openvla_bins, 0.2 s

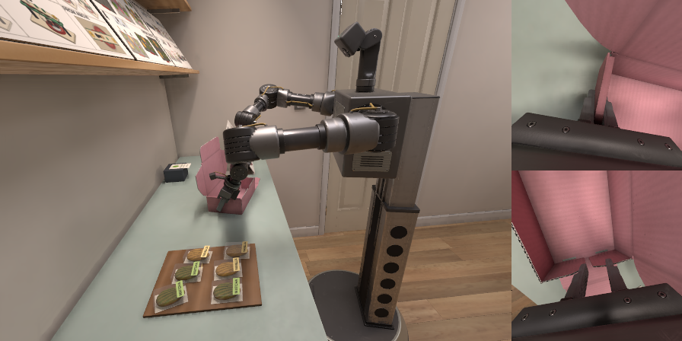R -93 26 1215, -17 90 40, -97 -23 10, 33. L -154 159 1032, -42 80 43, 22 -37 90, 9. Base. Camera 552, -5 -93 -37

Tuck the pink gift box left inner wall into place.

139 110 129 112 150 130 120 128 124 125 128 128 128 0 128 128 128
